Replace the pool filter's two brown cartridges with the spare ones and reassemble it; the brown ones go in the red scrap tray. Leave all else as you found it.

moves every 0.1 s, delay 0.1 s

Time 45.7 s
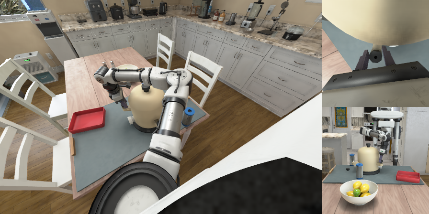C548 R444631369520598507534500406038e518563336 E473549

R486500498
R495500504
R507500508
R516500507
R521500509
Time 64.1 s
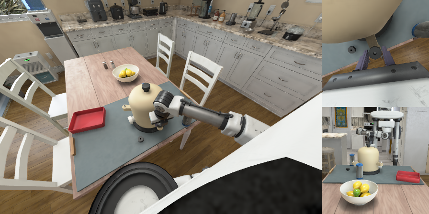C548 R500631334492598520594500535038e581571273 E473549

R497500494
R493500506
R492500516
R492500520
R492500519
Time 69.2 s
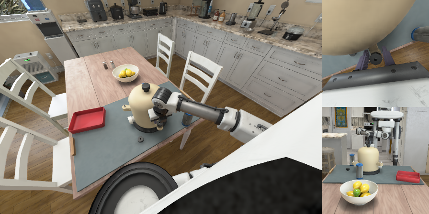C548 R499631338492598520594500535039e580571278 E473549

R509500480
R503500487
R496500495
R493500506
R493500516e494496520
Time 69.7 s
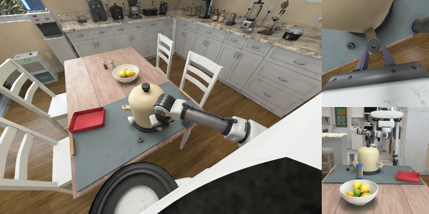C548 R501631330493598520594500535038e582571271 E473549

R492500520e493497523
R492500519e493499521
R498500513e497501510
R505500505e500499498
R508500494
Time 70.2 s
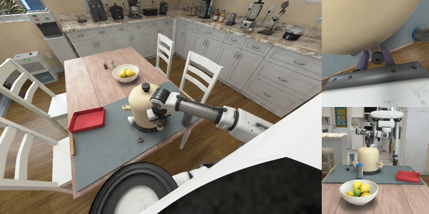C548 R498631339493598520594500535038e579571280 E473549

R508500484
R509500479
R509500481
R503500487
R497500495
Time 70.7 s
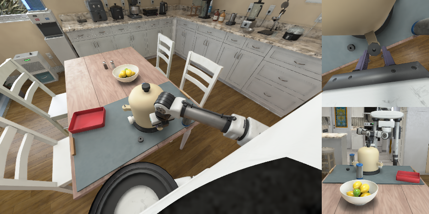C548 R501631332492598520594500535038e582571271 E473549

R493500506
R492500516
R491500520
R492500519
R494500512
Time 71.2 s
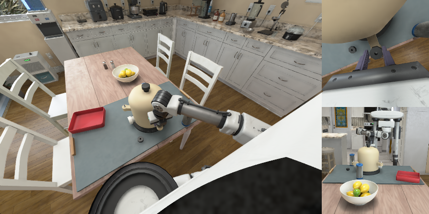C548 R498631336493598520594499534038e580571277 E473549

hold
hold
hold
R503500501
R507500501
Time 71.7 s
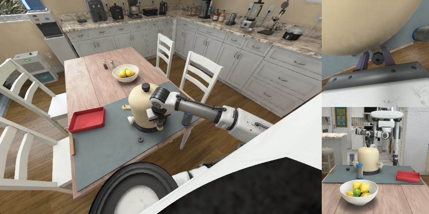C548 R497631339493598520594500535038e579571281 E473549

R508500493e504497487
R508500484
R509500479
R509501481
R503500487
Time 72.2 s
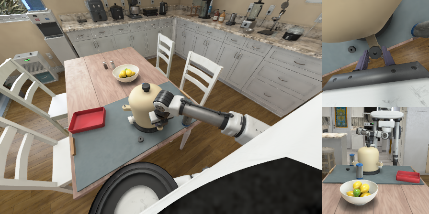C548 R501631333493598520594500535038e581571273 E473549

R496500495
R492500507
R493500515
R497500512
R500500505
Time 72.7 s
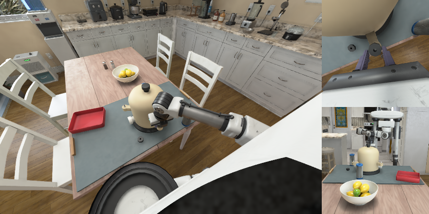C548 R499631333493598520594500534038e581571275 E473549

R502500501
hold
hold
R500500500500500500492
hold
hold
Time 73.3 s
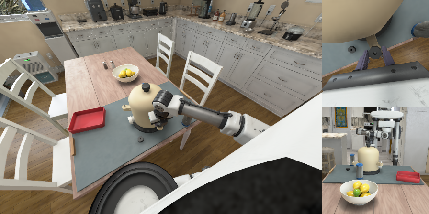C548 R500631335493598520594500535038e581571275 E473549

hold
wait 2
R500500500500500500494
R500498500
R500496500
R500496500
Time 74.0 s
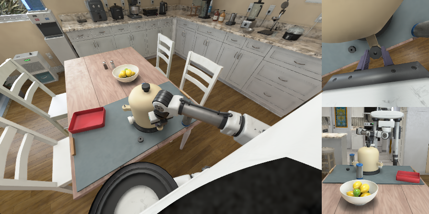C548 R500630335493598520594500535034e581571275 E473549

hold
hold
hold
R501489501e499491499
R503479502500501500500
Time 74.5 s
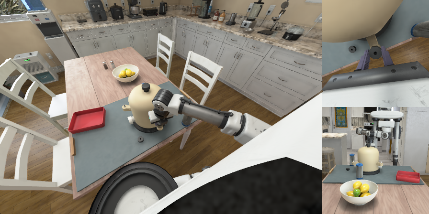C548 R500629334493598520594500535034e581570275 E473549

R515482510500507500500
R526492518500514500500
R532502522500517500500e502499491
R533510522500517500500e502500492
R532517522500517500500
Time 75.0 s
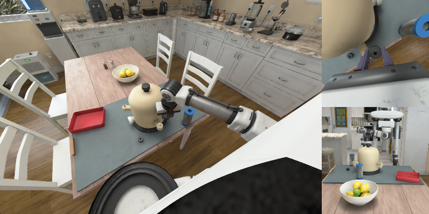C548 R511624342497598520599500515033e581567272 E473549

R529524520500517500500
R520535514501514500500
R511545507501510499500
R504549503500508499500
R501548501500506500500
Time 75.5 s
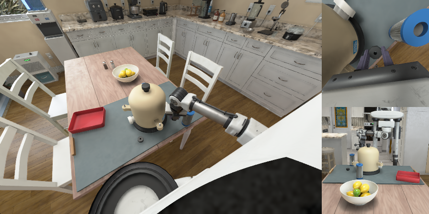C548 R522642350502598521599500489033e582574272 E473549

R500540500501504500500e499519503
R500529499500503500500
R500519500
R500513500
hold
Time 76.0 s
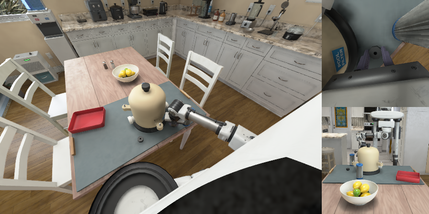C548 R522659350504598520599500483033e581584274 E473549

hold
R500501500
hold
R500501500500500500518
hold
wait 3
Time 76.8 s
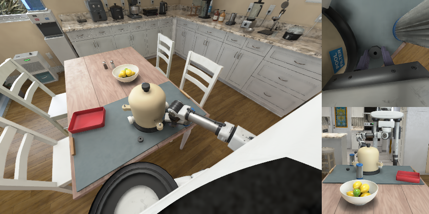C548 R522660350503598520599500483042e581585274 E473549

hold
hold
hold
R500486500500501500500
R500471500500502500500
R500457499499505500500
